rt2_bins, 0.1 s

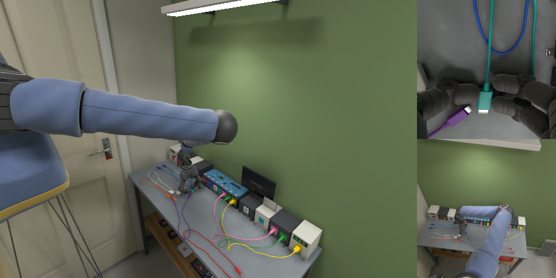R 749 -135 3, 14 -3 -99, 96 -26 14, 14, tips 0 -20 157, 15 17 160, -15 17 160. Base. Camera 37 -882 814, 69 60 -41, 66 -75 1

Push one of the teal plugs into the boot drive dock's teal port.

0 128 128 128 128 128 128 234 128 125 127 128 126 128 128 132 128 128 128 128
